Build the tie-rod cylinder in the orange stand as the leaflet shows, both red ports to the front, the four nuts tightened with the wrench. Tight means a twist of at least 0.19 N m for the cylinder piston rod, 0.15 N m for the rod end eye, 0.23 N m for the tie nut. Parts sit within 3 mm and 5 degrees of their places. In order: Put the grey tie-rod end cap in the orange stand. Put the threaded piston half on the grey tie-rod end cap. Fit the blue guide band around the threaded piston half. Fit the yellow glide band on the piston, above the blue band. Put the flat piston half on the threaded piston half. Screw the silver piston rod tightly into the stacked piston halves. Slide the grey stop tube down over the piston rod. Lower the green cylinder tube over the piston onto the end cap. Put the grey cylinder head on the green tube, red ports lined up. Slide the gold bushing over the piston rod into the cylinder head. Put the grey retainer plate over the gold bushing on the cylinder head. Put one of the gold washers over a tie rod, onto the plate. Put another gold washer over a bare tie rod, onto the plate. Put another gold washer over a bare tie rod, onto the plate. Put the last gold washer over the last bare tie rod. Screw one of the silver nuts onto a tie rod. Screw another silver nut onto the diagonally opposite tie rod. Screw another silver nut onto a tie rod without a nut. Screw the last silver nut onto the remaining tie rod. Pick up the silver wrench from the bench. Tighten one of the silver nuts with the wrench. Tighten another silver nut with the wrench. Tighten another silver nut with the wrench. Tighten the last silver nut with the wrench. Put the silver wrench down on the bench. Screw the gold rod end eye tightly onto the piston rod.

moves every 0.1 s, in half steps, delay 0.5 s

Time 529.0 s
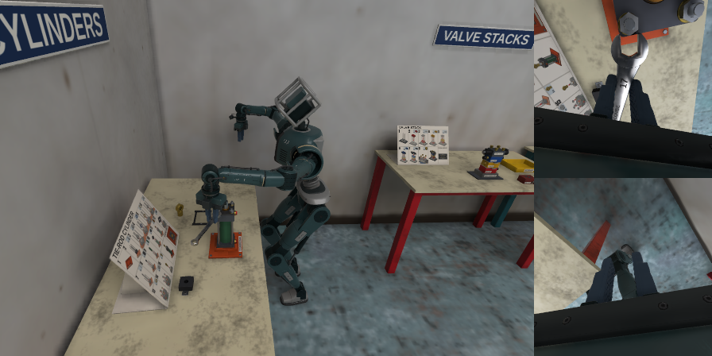C529 R463693727499600501539500592025e518657774 L452690498500600501594501466019e524647517

L444474573498552501500
L473488585500554500500e487486514
L504496592502554499500e518490492
L519518577502550499500
L519544555500544500500
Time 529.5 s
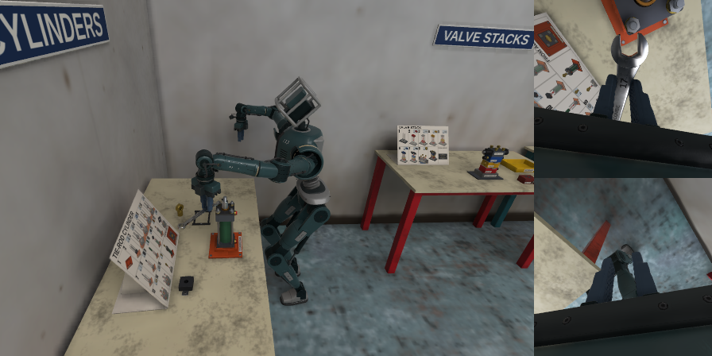C529 R463693727499600501539500592025e518657774 L446676503500600501582500442019e517642522

L512554530502528499500
L506544508503514501500
L503522501501506502500
L500506500
L500500500500500500500
